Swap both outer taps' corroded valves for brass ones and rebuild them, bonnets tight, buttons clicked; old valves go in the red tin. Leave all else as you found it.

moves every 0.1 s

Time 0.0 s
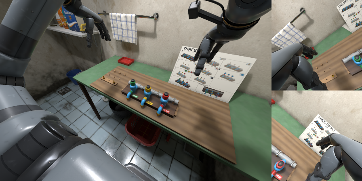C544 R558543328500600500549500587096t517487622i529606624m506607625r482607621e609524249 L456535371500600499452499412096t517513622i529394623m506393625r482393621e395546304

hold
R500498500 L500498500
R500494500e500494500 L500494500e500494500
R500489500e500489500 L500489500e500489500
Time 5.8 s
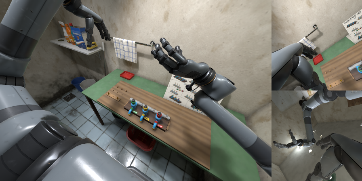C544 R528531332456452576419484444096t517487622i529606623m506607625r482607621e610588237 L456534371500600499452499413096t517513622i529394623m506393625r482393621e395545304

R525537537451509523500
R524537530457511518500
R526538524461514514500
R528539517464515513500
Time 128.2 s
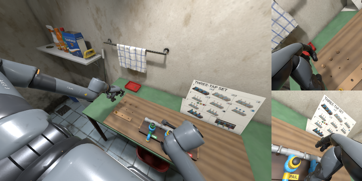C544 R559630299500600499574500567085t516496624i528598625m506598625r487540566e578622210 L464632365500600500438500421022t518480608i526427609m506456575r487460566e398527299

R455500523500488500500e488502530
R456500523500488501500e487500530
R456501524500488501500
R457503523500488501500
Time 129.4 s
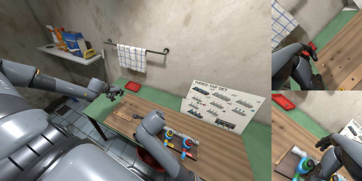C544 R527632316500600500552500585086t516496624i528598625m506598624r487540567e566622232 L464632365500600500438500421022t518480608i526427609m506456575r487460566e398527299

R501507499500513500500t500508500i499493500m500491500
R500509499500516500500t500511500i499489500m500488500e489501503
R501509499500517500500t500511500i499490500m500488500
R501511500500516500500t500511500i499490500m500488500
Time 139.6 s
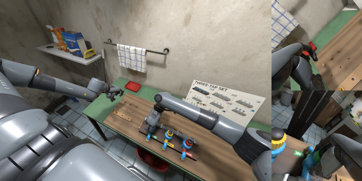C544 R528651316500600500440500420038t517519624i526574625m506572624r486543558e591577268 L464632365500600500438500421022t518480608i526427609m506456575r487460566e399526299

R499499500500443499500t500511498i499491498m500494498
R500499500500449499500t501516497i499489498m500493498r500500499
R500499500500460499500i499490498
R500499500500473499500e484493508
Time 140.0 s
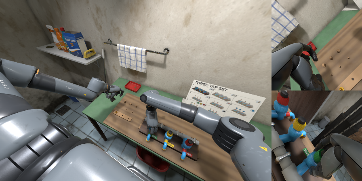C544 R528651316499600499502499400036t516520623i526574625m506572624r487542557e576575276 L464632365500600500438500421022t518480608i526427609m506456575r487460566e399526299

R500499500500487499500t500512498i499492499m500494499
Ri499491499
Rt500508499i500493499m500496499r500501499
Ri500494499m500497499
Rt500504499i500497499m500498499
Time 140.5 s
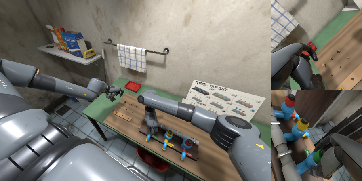C544 R528651316500600499509499400037t516519624i526574625m506572625r486543556e574573277 L464632365500600500438500421022t518480608i526427609m506456575r487460566e399526299

R500499500501502500500t500501500i500499500m500499500r500499501
R500499500501505500500t500499500i500501500m500501500
R500499500500509500500t500499500i500501500m500501500
R500500500500517501500t500498500i500502500m500502500
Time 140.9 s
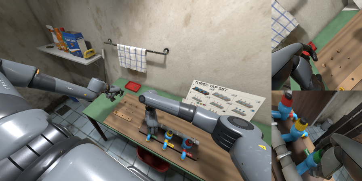C544 R528650316500600500501500400040t516518624i526576625m506574625r487542557e576574277 L464632365500600500438500421022t518480608i526427609m506456575r487460566e399526299

R500500501500530501500t500497500i500502500m500502500
R500500501500542501500t501496500i500504500m500505500r500499503e526505487
R501500500499550500500i500503500r500499505
R502499500499554501500t501499500r500498506
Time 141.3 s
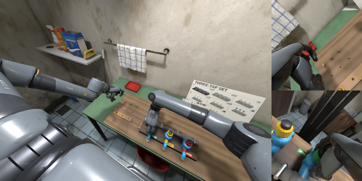C544 R528651316501600500447501415048t516515624i526579625m506578625r487541560e586576271 L464632365500600500438500421022t518480608i526427609m506456575r487460566e399527299

R502499500500555501500r500499506e543505468
R502500500500555501500
R501500499500556501500r500500503e538499464
R501500499501554501500
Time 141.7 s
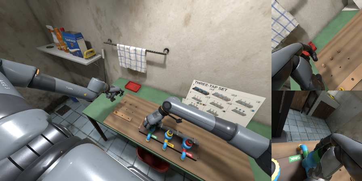C544 R528651316502600499402501483048t517514624i526579625m506579625r487540566e603577257 L464632365500600500438500421022t518480608i526427609m506456575r487460566e398527299

R501500499501550501500e525503467
R500500498500547502500e516520464
R499500498501546502500
R499500498501545501500
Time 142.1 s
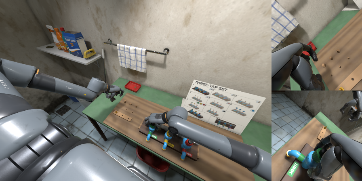C544 R528650316501600499415501552048t517514624i527579625m506579625r487540567e610583243 L464632365500600500438500421022t518480608i526427609m506456575r487460566e399526299

R499500498501548500500e486549465
R499501498501552500500
R499501499501555500500
R499501499501556499500
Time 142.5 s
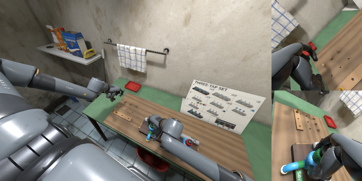C544 R528650316499600499474501597048t517514624i527579625m506579625r487540567e600604230 L464631365500600500438500421022t518480608i526427609m506456575r487460566e399526299

R499501499500556499500e451537499
R499501500500556499500
R499501500500554499500e445523512
R499500499500550499500e451514517
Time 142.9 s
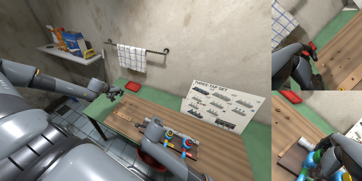C544 R528651316499600500554501584048t517514624i527579625m506579625r487540567e578618232 L464632365500600500438500421022t518480608i526427609m506456575r487460566e399527299

R499499499500536498500
R499499499500516498500
hold
hold
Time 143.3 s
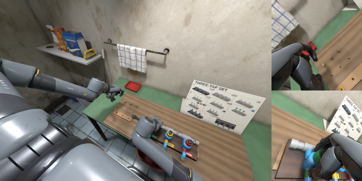C544 R528650316500600500578500563048t517514624i527579625m506579625r487540567e569620235 L464632365500600500438500421022t518480608i526427609m506456575r487460566e399527299

Rt500501500i500499500m500499500
R500500500500499500500t500505500i499494500m500495500
R500500500500498500500
R500500500500496500500t500501500i499494500m500495500
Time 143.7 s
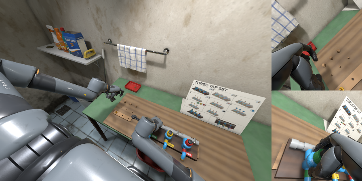C544 R528650316500600500577500564044t517516624i526576625m506576625r487540567e570620235 L464632365500600500438500421022t518480608i526427609m506456575r487460566e399527299

R500500500500493500500t500504499i500499499m500499499
R501500500500487500500t501511499i500496499m500497499r500500498
R501500500500480500500t501517497i500494498m500495498r500500497
R501499500500469500500t501518497i499493499m500494499e536488494
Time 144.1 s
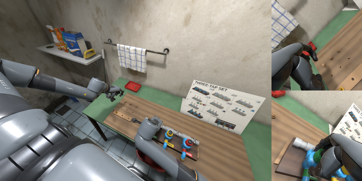C544 R528651316500600500563500578038t517519624i526573624m506572624r487540565e575619233 L464632365500600500438500421022t518480608i526427609m506456575r487460566e399527299

R502499501500458500500t501518496i499492498m500495498r500500497
R502499501500450500500t501519496i499489498m500492498r500500497
R501499501500446500500t501520496e551467495
R501499501500445501500m500492498r500500497
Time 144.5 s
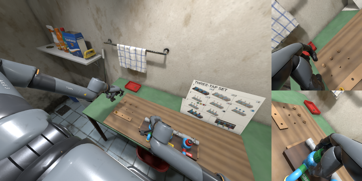C544 R528651316501600499498501600036t517520623i526573624m506572624r487540561e595608231 L464632365500600500438500421022t518480608i526427609m506456575r487460566e399527299

R501498501500445501500
R501498501500446501500
R500498501500448501500t501516496i499490498m500493498r500501498
R501498502500452501500t501515497
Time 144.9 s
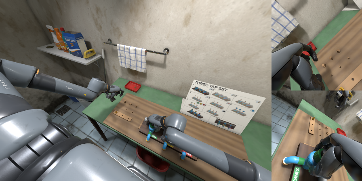C544 R528651316501600499426501568036t517520624i526574624m506572624r487540559e609588239 L464632365500600500438500421022t518480608i526427609m506456575r487460566e398526299

R501498502500455500500t500514497i499491498m500494498r500501498
R501498502500455500500i499491499r500501499
R500498502500454500500r500501499
R500498501500452500500m500493498r500501499
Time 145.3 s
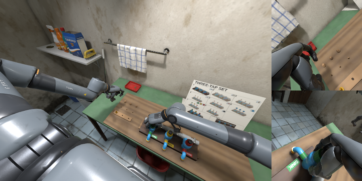C544 R528651316501600500400501506036t517520623i526574625m506572624r487542557e607575254 L464632365500600500438500421022t518480608i526427609m506456575r487460566e399526299

R500498501500448500500
R499498501500445500500
R499498500500444499500t500512498m500493498
R499499500500443499500e456494533
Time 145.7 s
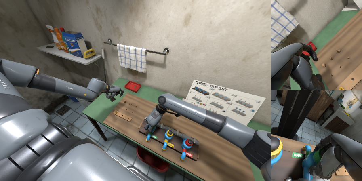C544 R528651316500600500426500433036t517520623i526574625m506573624r486542556e593576267 L464632365500600500438500421022t518480608i526427609m506456575r487460566e399526299

R499499500500443499500t500511498i499492498m500494498
R499499499500446499500
R499499500500455499500t500511498m500495499e469492516
R500499500500467499500t501513498m500494499
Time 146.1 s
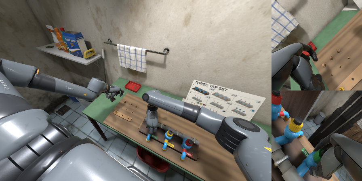C544 R528650316499600500493499400037t517520623i526574624m506572624r486542556e577573276 L464632365500600500438500421022t518480608i526427609m506456575r487460566e399526299

R500499500500482499500t501515497i499491499m500493498
Rt501516497
R500499500t501515497
Rt501514497
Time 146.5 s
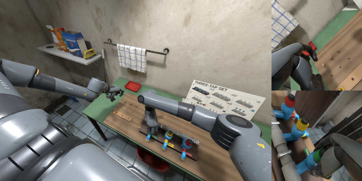C544 R528650316500600499509499400036t517520624i526574625m506572624r486542556e574572278 L464632365500600500438500421022t518480608i526427609m506456575r487460566e399526299

Rt500510499i500494499m500495499
R500499500501501500500t500503500i500498500m500498500
R500499500501503500500t500499500i500501500m500501500
R500500500500507500500t500499500i500501500m500501500
R500500500500513500500t500498500i500502500m500502500
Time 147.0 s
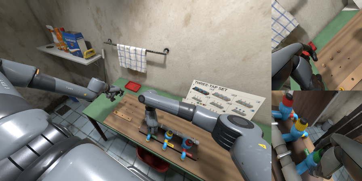C544 R528650316500600500503500400040t516518624i526575625m506574625r486542556e575572277 L464632365500600500438500421022t518480608i526427609m506456575r487460566e399526299

R500500500500525500500t500498500i500502500m500502500
R500499500500537501500t501496500i500505500m500505500r500499502e523504490
R501499500500547501500r500499505
R502499501500552501500t500498500i500502500r500499505
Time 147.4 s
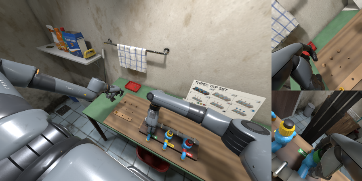C544 R528650316501600500454500411048t517515624i526579625m506578625r487542558e585574273 L464632365500600500438500421022t518480608i526427609m506456575r487460566e399526299

R502500501500555501500r500499506e542504471
R501500500500556501500r500499505
R501499500500556501500r500499504
R501499500500555501500r500500503e535495466
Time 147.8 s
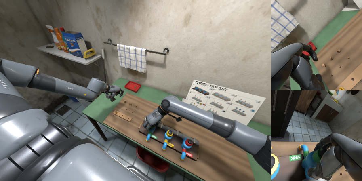C544 R528650316502600500403501474049t516514624i527580625m506579625r487540565e601576259 L464632365500600500438500421022t518480608i526427609m506456575r487460566e399526299

R501500499501551501500
R500500498501546502500e521509467
R499500498501544502500e513526464
R500501498500544501500
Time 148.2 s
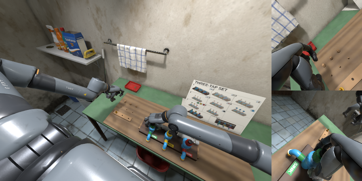C544 R528650316501600499411501545049t516514624i527580625m506579625r487540567e610579246 L464632365500600500438500421022t518480608i526427609m506456575r487460566e399526299

R499500498501544501500
R499500499501549500500
R499501499501553500500
R500501499501555500500
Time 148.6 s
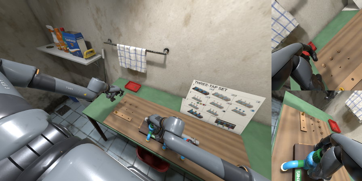C544 R528650316500600499463501593049t516514624i527580625m506579625r487540567e604598233 L464632365500600500438500421022t518480608i526427609m506456575r487460566e398526299

R500501500501556499500
R499501500500557499500e449538503
R499500500500556499500
R499500499500552498500
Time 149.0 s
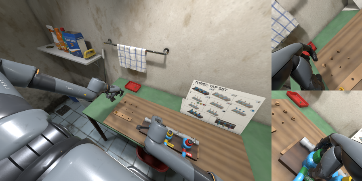C544 R528650316498600499534501594049t516514624i527580625m506579625r487540567e584615233 L464632365500600500438500421022t518480608i526427609m506456575r487460566e399526299

R499500499500545498500e455513516
R499499499500528499500
hold
hold
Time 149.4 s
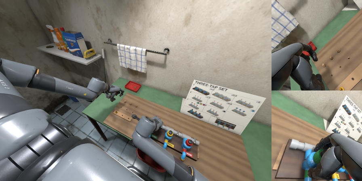C544 R528650316499600500578501563049t516514624i527580625m506579625r487540567e572619236 L464632365500600500438500421022t518480608i526427609m506456575r487460566e399526299

R500500499500500499500
hold
Rt500503500i500497500m500497500
R500500500500499500500t500505500i500495500m500495500
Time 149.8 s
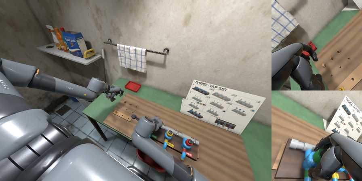C544 R528650316500600500578500563048t516515624i526579625m506579625r487540567e571619237 L464632365500600500438500421022t518480608i526427609m506456575r487460566e399526299

R501500500500498500500t500505500i499494500m500495500
R501500500500496500500t500505500i500495500m500495500
R500499500500493500500t500503499i500498499m500499499
R500500500500487500500t501510498i500496499m500497499r500500498
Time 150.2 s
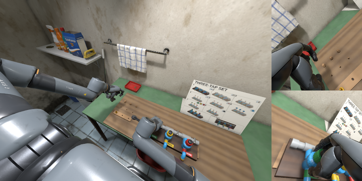C544 R528650316500600500574500568039t517518624i526574625m506573624r487540567e573618236 L464632365500600500438500421022t518480608i526427609m506456575r487460566e399526299

R501500500500480500500t501517496i499492498m500494498r500500497e524492496
R501499500500469500500t501519496i499491498m500493498
R501499501500458500500t501520496i499489498m500492498r500500497
R501499501500450500500r500500497e550472492
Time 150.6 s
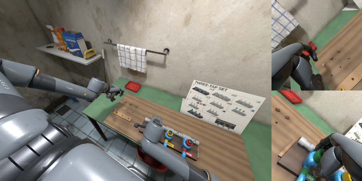C544 R528650316501600499537500593036t517520623i526573624m506571624r487541564e586613234 L464632365500600500438500421022t518480608i526427609m506456575r487460566e399526299

R501498501500446500500i499489498
R501498501500444501500t502519496r500500497
R501498501500444501500t502517496i499490498m500494498e540452510
R500498501501447501500t501516497r500500497
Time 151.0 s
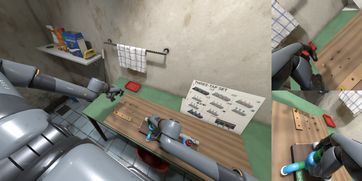C544 R528651316501600499458501591036t517520623i526574625m506571624r487541560e605597235 L464632365500600500438500421022t518480608i526427609m506456575r487460566e398527299

R500498501500450501500t501514498i499491499m500495499r500501497
R500498501500453501500
R501498502500457500500t501513498
R501498502500458500500t501511498i499493499m500496499r500501499e492470532
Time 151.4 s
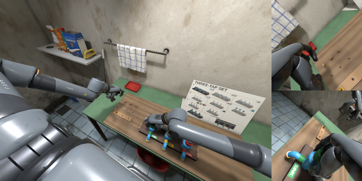C544 R528651316501600500409501541036t517520624i526574625m506572624r487542557e611575248 L464632365500600500438500421022t518480608i526427609m506456575r487460566e398527299

R500498502500456500500t500508499i500494499m500497499
R500498501500454500500t499505499i500495499m500498499
R499498501500450500500
R499499500500446500500i500494499r500500501
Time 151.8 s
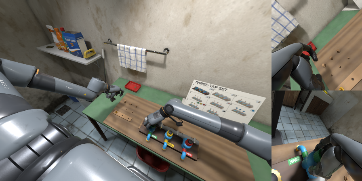C544 R528650316500600500403500474037t517520624i526575625m506573624r486542556e602573260 L464631365500600500438500421022t518480608i526427609m506456575r487460566e399526299

R499499500500444499500t500508499i499492499m500496499e459499535
R499498500500444499500t500512498i499491499m500494499
R499499500500444499500t501514497i499490498m500493498
R499499499500444499500t500512497i499491498m500494498r500500499e458494524
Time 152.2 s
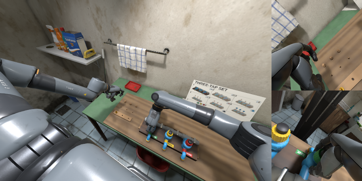C544 R528650316499600500454500411036t517520624i526574625m506572624r487542557e585573273 L464632365500600500438500421022t518480608i526427609m506456575r487460566e399526299

R499499499500452498500t500510498i500493498m500496498
R500499500500463498500m500496499
R500499500500478499500t501511498i499492499
R500499500500491499500t501515497i499490498m500494498
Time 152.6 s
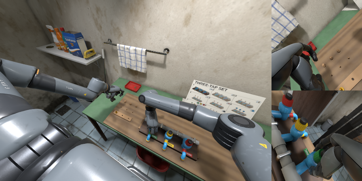C544 R528650316500600500505500400037t516520623i526574624m506572624r486542556e575572278 L464632365500600500438500421022t518480608i526427609m506456575r487460566e399526299

Rt501517497i499489499m500493498
Rt501516497i499490498
Rr500501500
Rt501513497i499492498m500494498
Rt501509499i500495499m500496499
R500499500500501500500t500502500i500499500m500499500r500499500
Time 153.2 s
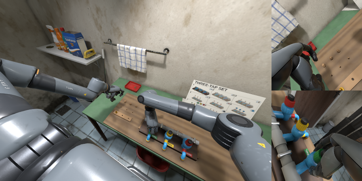C544 R528650316500600500508500400036t516520623i526574625m506572624r486543556e574572278 L464632365500600500438500421022t518480608i526427609m506456575r487460566e399526299

R500499500500503500500t500499500i500501500m500501500
R500499500500508501500t500499500i500501500m500501500
R500499500500516501500t500498500i500502500m500502500
R500500500500528500500t500498500i500502500m500502500e516502493
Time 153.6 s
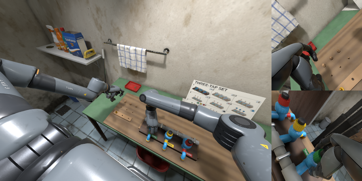C544 R528650316500600500495500400040t516518624i526576625m506574624r487542556e577572277 L464632365500600500438500421022t518480608i526427609m506456575r487460566e399526299

R500500500500539500500t500496500i500504500m500505500r500499503
R501500500500548501500t501497500i500503500r500499505e534503483
R502500500500553501500r500499507
R502499500500555501500r500499506
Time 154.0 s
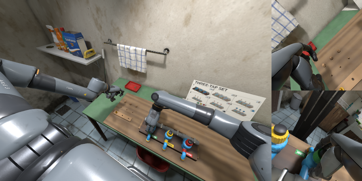C544 R528650316501600500434501425048t517515624i527579625m506578624r487541561e590573270 L464632365500600500438500421022t518480608i526427609m506456575r487460566e399527299

R501499500500556501500r500499505e542499468
R501500500500556501500
R501500500500554501500r500500502
R501500499501549502500
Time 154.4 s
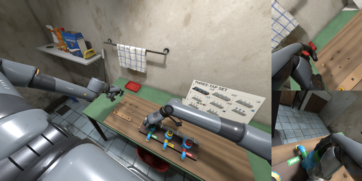C544 R528650316502600499400502498048t517515624i527579625m506579624r487540566e606572257 L464632365500600500438500421022t518480608i526427609m506456575r487460566e399526299

R500500499501544502500e520507470
R499500498500542502500e513523468
R499500498500542501500
R499500498501543500500
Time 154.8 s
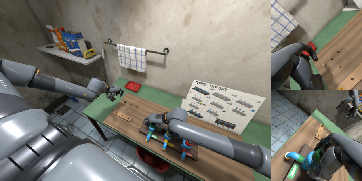C544 R528650316500600498419501559048t517515624i527579625m506579624r487540567e611579244 L464632365500600500438500421022t518480608i526427609m506456575r487460566e399526299

R500501498501548500500
R500501499501553500500
R500501500501556500500
R499500500501556499500
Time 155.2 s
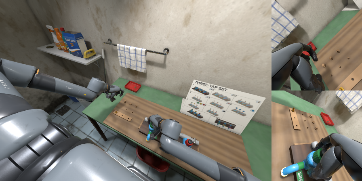C544 R528650316499600499483501598048t517515624i527579625m506579624r487540567e602601233 L464632365500600500438500421022t518480608i526427609m506456575r487460566e399526299

R499501500501556499500e451539503
R499501499500556499500
R500500499500553499500
R499500499500546499500i500499500e454514516
